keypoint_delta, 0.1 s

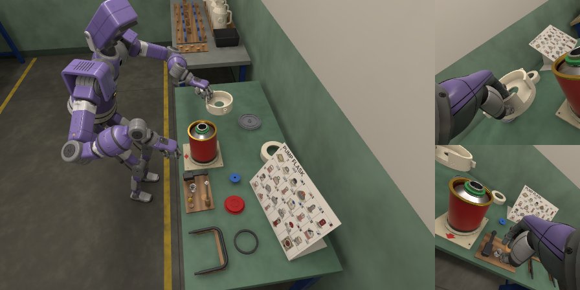R -213 890 725, 1 100 0, 100 -1 6, 18, tips 15 31 124, 24 63 126, 6 63 125, -10 41 66. L -58 878 1139, 35 93 -10, -90 37 23, 4, tips 15 -35 124, 24 -53 126, 6 -55 125, -10 -43 56. Base. Camera 1122, 0 75 67, 100 0 0

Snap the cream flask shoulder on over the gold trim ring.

R500500500r500500500 L483465463504499499495502501t503485494i498508497m500506497r500500500 B500500500
